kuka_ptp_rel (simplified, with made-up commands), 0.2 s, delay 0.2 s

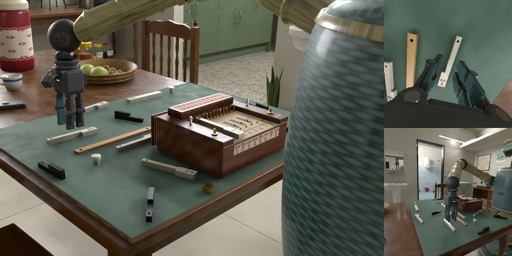R joints 113 6 51 72 125 66 -38, 872 77 71, 1 0 -100, 100 -4 1, 34. Torso joints 507. Base. Camera -169 682 508, 64 -68 -36, -72 -70 3

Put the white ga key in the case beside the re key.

PTP_REL {A1 -0.63, A2 -0.18, A3 -0.06, A4 -0.62, A5 -0.12, A6 -0.11, A7 -0.26}
GRIP(32.7)
